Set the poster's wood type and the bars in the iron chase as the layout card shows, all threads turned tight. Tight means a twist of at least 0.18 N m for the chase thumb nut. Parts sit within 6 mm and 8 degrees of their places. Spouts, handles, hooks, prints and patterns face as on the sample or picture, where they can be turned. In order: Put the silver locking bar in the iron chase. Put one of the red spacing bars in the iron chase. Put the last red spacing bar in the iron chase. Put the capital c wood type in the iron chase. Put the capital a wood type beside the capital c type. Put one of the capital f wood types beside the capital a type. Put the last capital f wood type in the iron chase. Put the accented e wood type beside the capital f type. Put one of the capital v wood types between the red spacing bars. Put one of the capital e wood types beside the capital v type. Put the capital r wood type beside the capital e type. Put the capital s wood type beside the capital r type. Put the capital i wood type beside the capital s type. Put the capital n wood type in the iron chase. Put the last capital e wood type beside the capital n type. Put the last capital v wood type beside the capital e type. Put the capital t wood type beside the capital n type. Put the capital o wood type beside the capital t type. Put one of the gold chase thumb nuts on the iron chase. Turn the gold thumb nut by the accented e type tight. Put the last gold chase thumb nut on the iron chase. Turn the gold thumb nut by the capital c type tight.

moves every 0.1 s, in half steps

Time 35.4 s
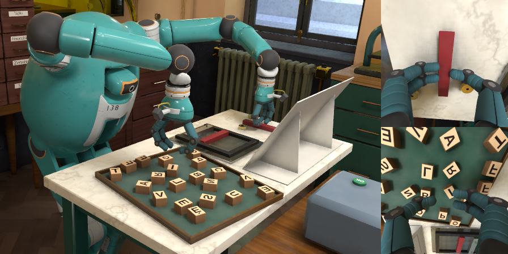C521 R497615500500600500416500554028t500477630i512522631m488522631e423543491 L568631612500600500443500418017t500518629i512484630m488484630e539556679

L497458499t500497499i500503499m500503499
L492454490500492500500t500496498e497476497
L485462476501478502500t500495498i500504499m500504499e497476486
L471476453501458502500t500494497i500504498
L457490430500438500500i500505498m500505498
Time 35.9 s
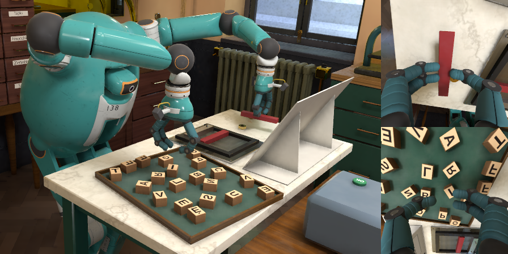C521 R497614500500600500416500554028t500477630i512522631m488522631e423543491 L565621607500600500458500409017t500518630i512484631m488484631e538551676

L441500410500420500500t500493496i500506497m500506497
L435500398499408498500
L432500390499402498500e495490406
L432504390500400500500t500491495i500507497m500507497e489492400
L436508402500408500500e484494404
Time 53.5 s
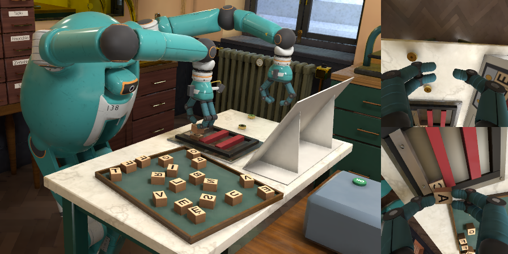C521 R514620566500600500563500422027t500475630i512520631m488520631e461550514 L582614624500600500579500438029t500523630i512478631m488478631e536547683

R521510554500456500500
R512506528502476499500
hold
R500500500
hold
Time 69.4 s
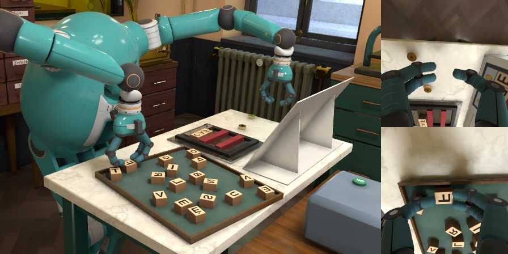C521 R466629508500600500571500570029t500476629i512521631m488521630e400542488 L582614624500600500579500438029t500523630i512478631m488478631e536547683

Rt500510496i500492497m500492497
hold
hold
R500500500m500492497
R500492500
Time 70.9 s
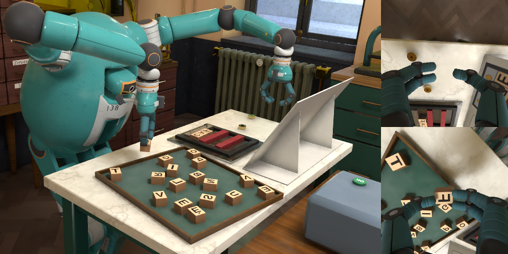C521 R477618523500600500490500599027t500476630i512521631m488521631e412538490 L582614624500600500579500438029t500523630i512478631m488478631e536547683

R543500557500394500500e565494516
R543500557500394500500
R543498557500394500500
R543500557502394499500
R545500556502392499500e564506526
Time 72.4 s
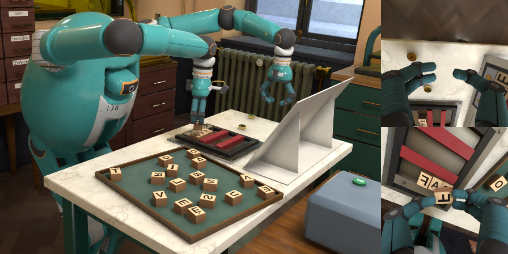C521 R514618570499600500497500400027t500476630i512521631m488521631e461546516 L582614624500600500579500438029t500523630i512478631m488478631e536547683

R543502557500394500500
R542506555500398500500e541516556
R538512548500410500500
R531514540499424498500
R521514529502446499500
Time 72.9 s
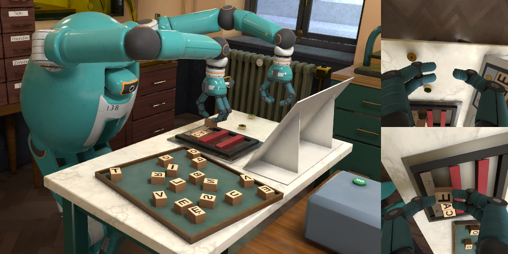C521 R524620583500600500572500430027t500476630i512521631m488521631e471552529 L582614624500600500579500438029t500523630i512478631m488478631e536547683

R512508517502468499500
R506504506500484500500
hold
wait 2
R498502501
R498506501500502500500
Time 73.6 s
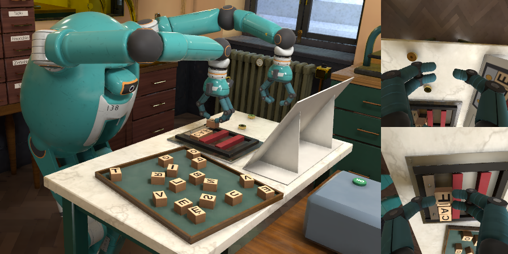C521 R525621584500600500579500438027t500476630i512521631m488521631e473553531 L582614624500600500578500438029t500523630i512478631m488478631e536547683

R498508501500504500500
R498510501
R500512500
R499512498
R499510498
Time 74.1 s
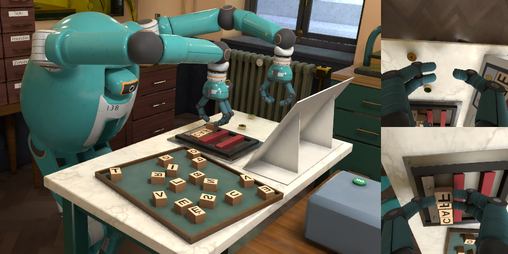C521 R525624584500600500577500437027t500476630i512521631m488521631e473555531 L582614624500600500579500438029t500523630i512478631m488478631e536547683

R499508498
R500506500
R500508500
R500510500
R500510500t500510494
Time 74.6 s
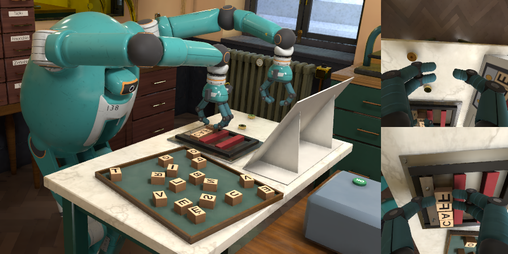C521 R524626584500600500577500437027t500476630i512521631m488521631e473556531 L582614624500600500579500438029t500523630i512478631m488478631e536547683

R499510498
R497512499
R497510499
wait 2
Rt500506497i500495498m500495498
R502500499t500501500i500499500m500499500
R500498500t500499500i500501500m500501500 L499500503
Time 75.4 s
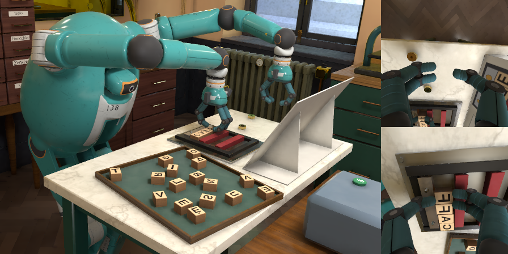C521 R524629583500600500577500437028t500476629i512521631m488521631e473557531 L582614624500600500579500438029t500523630i512478631m488478631e536547683

R500496500t500497500i500503500m500503500 L499500509
R500492500t500496500i500505500m500505500 L496500525
R500484500t500496500i500505500m500505500 L492500537
R500466500t500498500 L490500539
R500452500 L493500528
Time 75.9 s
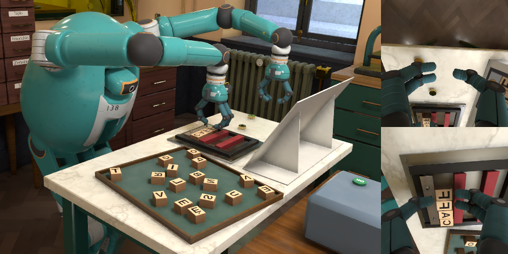C521 R524624583500600500577500437037t500472629i512526631m488526631e473555531 L580614630500600500579500438029t500523630i512478631m488478631e534547690

R500452500 L496500514
R500460500
R500476500
R500488500
hold
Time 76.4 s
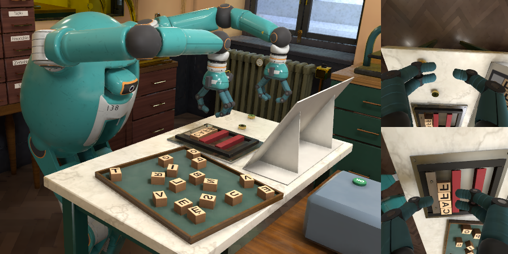C521 R524616583500600500577500437038t500472629i512527631m488527631e472551531 L580614632500600500579500438029t500523630i512478631m488478631e534547691

L500500500
hold
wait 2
B501499504
B504496518
B507492536
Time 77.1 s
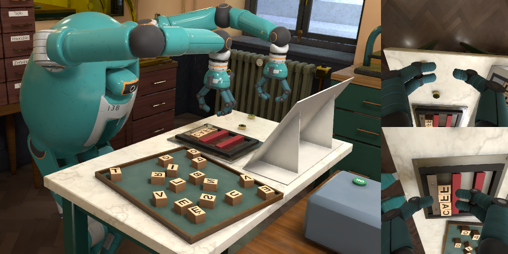C521 R526615586500600500580500439038t500472629i512527631m488527631e474551531 L580614637500600500581500441029t500523630i512478631m488478631e533547693

B511488551
B513486560
B514486561
B512488555
B510490544
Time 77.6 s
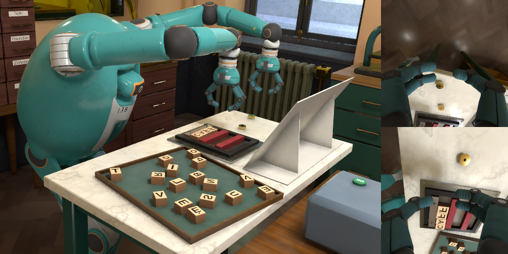C521 R534616601500600500591500458038t500472629i512527631m488527631e495551537 L577614662500600500591500459029t500523630i512478631m488478631e518547707

B506494526
hold
hold
hold
hold
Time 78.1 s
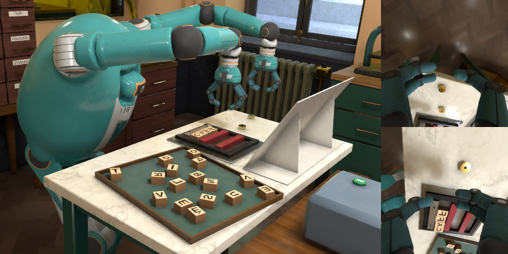C521 R535615604500600500592500460038t500472629i512527631m488527631e499551538 L576614666500600500592500462029t500523630i512478631m488478631e515547710

hold
R497492486500506500500t500504500i500497500m500497500
R494482470500512500500i500498499m500498499
R490472442500524500500t500506498i500496498m500496498
R487470414500534500500t500501499i500499499m500499499
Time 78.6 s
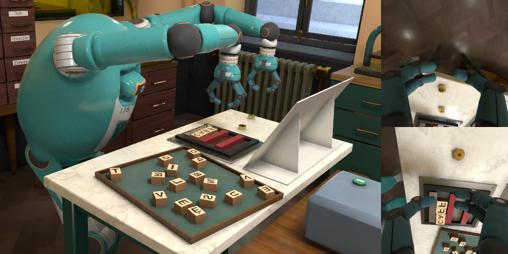C521 R534611594500600500586500449030t500477628i512524630m488524630e497548532 L576614666500600500592500462029t500523630i512478631m488478631e515547710

R481480386500546500500t500503499i500496499m500497499
R479492367500554500500t500505498i500494498m500494498
R479498359500558500500t500498501i500501501m500501501e436488389
R477500362500558500500t500497502i500502502m500501502e428492396
R478500364501558502500i500503502e424492408
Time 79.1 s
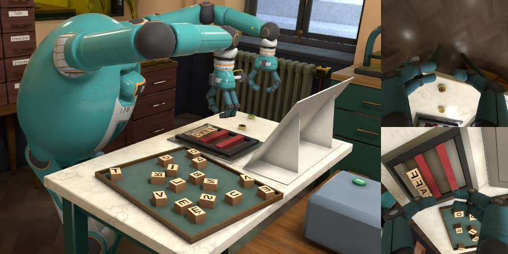C521 R528609558501600500549500413029t500476629i512522630m488523630e482545503 L576614666500600500592500462029t500523630i512478631m488478631e515547710

R479500361501558502500
R479500361500558500500
R479502359498558501500
R479500359499556503500
R479500359501558502500
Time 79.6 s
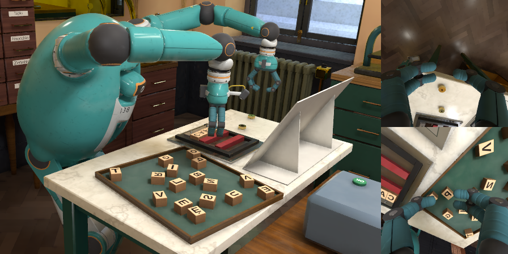C521 R522609519500600501496500400030t500476630i512523631m488523631e459545484 L576614666500600500592500462029t500523630i512478631m488478631e515547710

R480500363500558500500e424496465
R480500363500556500500
R482502362500556500500
R481510360498558501500
R481522360498558501500
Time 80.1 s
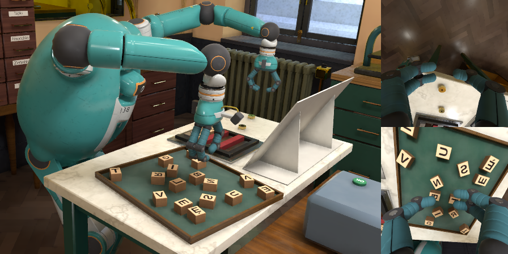C521 R515611481500600501445500417030t500476630i512523631m488523631e442546476 L576614666500600500592500462029t500523630i512478631m488478631e515547710

R481536365500556500500
R482546381499548498500
R487548401497540499500e501512497
R492538433498528501500
R498522463498516501500
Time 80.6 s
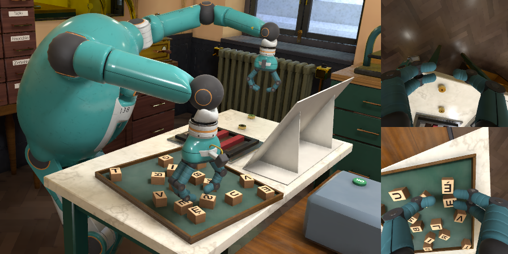C521 R511622455500600501418500443030t500476630i512523631m488523631e440550475 L576614666500600500592500462029t500523630i512478631m488478631e515547710

R498512482
R500504494499502498500
R500500500
hold
hold
hold
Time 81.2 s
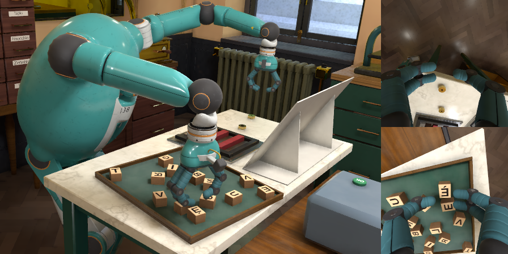C521 R511622453500600500417500444030t500476630i512523631m488523631e440551475 L576614666500600500592500462029t500523630i512478631m488478631e515547710

R500512500
R501522497
R501528497
R501524497
R500518500
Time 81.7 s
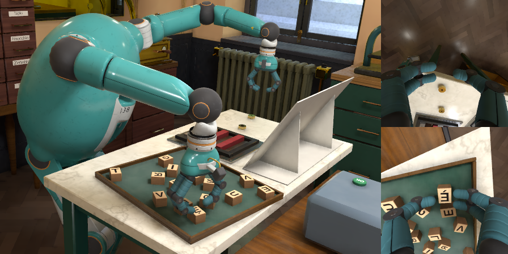C521 R511627453500600500417500444030t500476630i512523631m488523631e441553474 L576614666500600500592500462029t500523630i512478631m488478631e515547710

R500512500
hold
hold
hold
Rt500507500i500495500m500495500
hold
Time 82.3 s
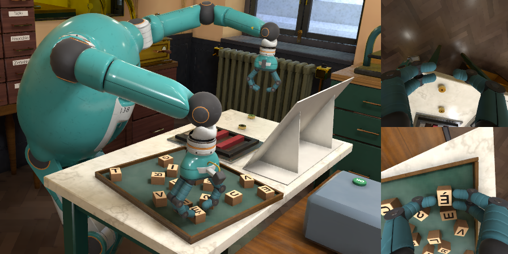C521 R511629453500600500417500444025t500479630i512521631m488521631e441553474 L576614666500600500592500462029t500523630i512478631m488478631e515547710

Ri500495500m500495500
Rt500503500i500495500m500495500
Rt500499499i500499499m500498499
Rt500503497i500496498m500496498
Rt500507494i500494496m500494496
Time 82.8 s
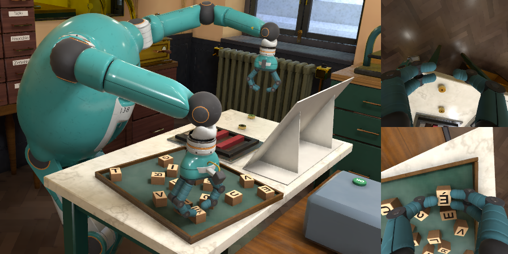C521 R511629453500600500417500444020t500480630i512518630m488517631e441553474 L576614666500600500592500462029t500523630i512478631m488478631e515547710

Rt500508495
R500496500t500510495i500493497m500492497
R500488500
R500472500
R501458502
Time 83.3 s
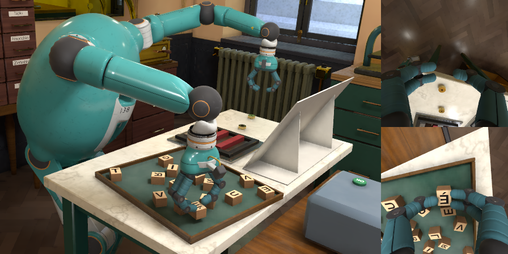C521 R511626453500600500417500444020t500481630i512518631m488518631e441552474 L576614666500600500592500462029t500523630i512478631m488478631e515547710

R500456513501498502500
R502464531
R508478559498496501500
R511490587498494501500
R512498612500492500500
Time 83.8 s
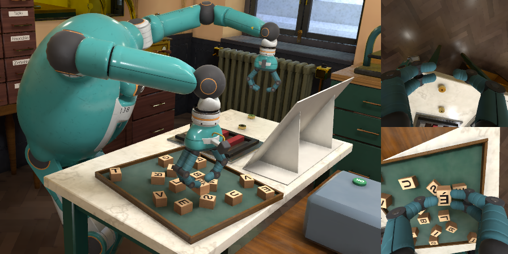C521 R513618468500600499419499441020t500481630i512518631m488518631e439549475 L576614666500600500592500462029t500523630i512478631m488478631e515547710

R513500629502492499500e515486507
R515498635500492500500
R516500638501492502500
R516502636501490502500
R516500638502490499500
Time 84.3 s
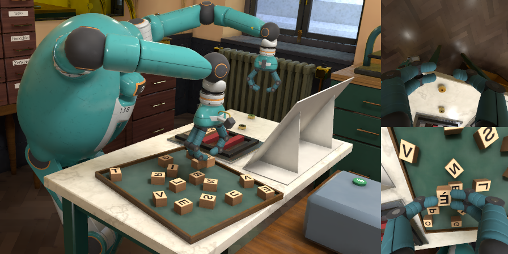C521 R518618505500600499424499434020t500481630i512518631m488518631e448547478 L576614666500600500592500462029t500523630i512478631m488478631e515547710

R515500635502492499500e567496529
R516500636500492500500e574492538
R516500636500492500500e580494548
R516502636500490500500e583500556
R517496634500490500500e582496567
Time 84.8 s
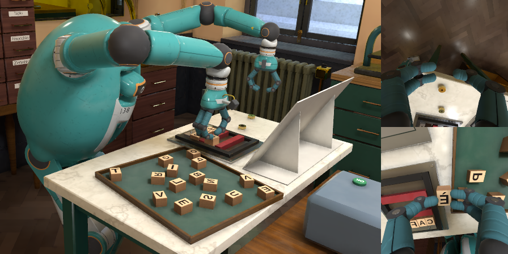C521 R523618543500600499430499428020t500481630i512518631m488518631e469546489 L576614666500600500592500462029t500523630i512478631m488478631e515547710

R516500636500490500500e581496575
R518500636502492499500e578500585
R518506636502492499500e575506595
R516508626500492500500e564508594
R514512607500492500500e552510588
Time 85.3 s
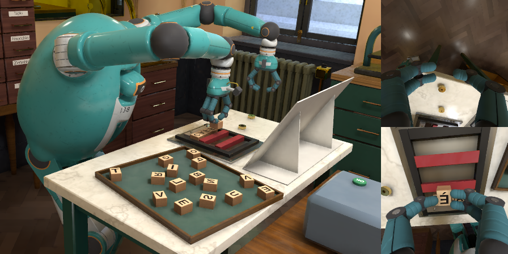C521 R527619576500600499436499424020t500481630i512518631m488518631e490546513 L576614666500600500592500462029t500523630i512478631m488478631e515546710

R509514580e532508563
R507508551502498499500
R503506527502498499500
R501504510
hold
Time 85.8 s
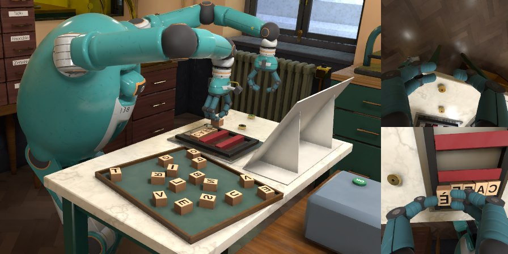C521 R529621589499600500438500422020t500481630i512518631m488518631e495548524 L576614666500600500592500462029t500523630i512478631m488478631e515546710

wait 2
R498502501
R498506501499498498500
R499510503
R499512503
R498512501
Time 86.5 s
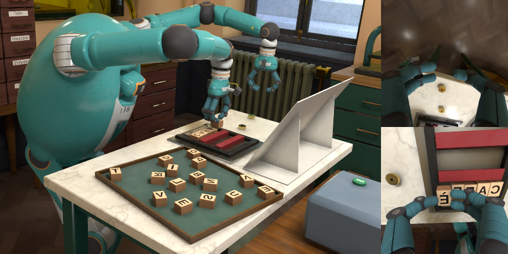C521 R528623590500600500438500421020t500481630i512518631m488518631e495549524 L576614666500600500592500462029t500523630i512478631m488478631e515546710

R497510497
R498510494
R499508496
R499508498
R500508500
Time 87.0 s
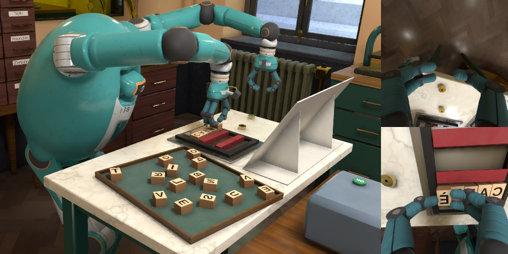C521 R528625589500600500438500421020t500481630i512518631m488518631e495550524 L576614666500600500592500462029t500523630i512478631m488478631e515546710

R500508500
R500508500
R500510500
R500512500
R500510500
